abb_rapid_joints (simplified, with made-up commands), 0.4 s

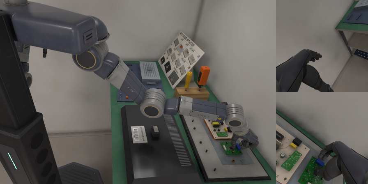R joints 79 56 10 34 8 -55 -25, 216 -839 42, 2 0 -100, 42 -91 1, 26, tips 15 25 124, 23 66 125, 6 66 125, -10 41 61, -21 40 55. L joints 30 25 -17 127 16 -114 -1, 418 252 202, 0 0 -100, -100 0 0, 96, tips 15 12 123, 21 -106 124, 4 -106 125, -13 -107 122, -28 -104 102. Torso joints 618. Base. Camera -455 -523 689, 79 20 -57, 29 -95 7
T_ROB_R: MoveAbsJ [79.5,55.5,10.5,34.3,7.6,-55.0,-25.1], v10, fine, tool0;
T_ROB_R: g_MoveTo 25.8;
T_ROB_R: Set_thumb [15.1,25.5,123.6];
T_ROB_R: Set_index [23.5,66.2,125.1];
T_ROB_R: Set_middle [6.2,66.2,125.3];
T_ROB_R: Set_ring [-9.8,40.8,61.0];
T_ROB_R: Set_little [-21.5,39.7,55.3];
T_ROB_L: MoveAbsJ [30.0,25.3,-17.1,127.2,15.8,-113.7,-0.7], v10, fine, tool0;
T_ROB_L: g_MoveTo 96.0;
T_ROB_L: Set_thumb [15.0,12.0,123.1];
T_ROB_L: Set_index [21.1,-105.7,124.2];
T_ROB_L: Set_middle [4.0,-106.2,125.3];
T_ROB_L: Set_ring [-12.5,-106.9,121.5];
T_ROB_L: Set_little [-28.2,-104.4,102.2];
Set_torso [617.6];
Set_base [0.0,0.0,0.0];

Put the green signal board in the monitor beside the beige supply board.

T_ROB_R: MoveAbsJ [79.2,55.9,10.3,38.2,7.1,-59.0,-24.0], v60, fine, tool0;
T_ROB_R: g_MoveTo 26.2;
T_ROB_R: Set_thumb [14.8,26.0,124.6];
T_ROB_R: Set_index [23.5,66.9,125.1];
T_ROB_R: Set_middle [6.1,66.4,125.3];
T_ROB_R: Set_ring [-9.8,40.7,64.2];
T_ROB_R: Set_little [-21.5,39.6,58.2];
T_ROB_L: MoveAbsJ [30.0,25.3,-17.1,127.2,15.9,-113.7,-0.7], v10, fine, tool0;
Set_base [0.0,0.1,0.0];
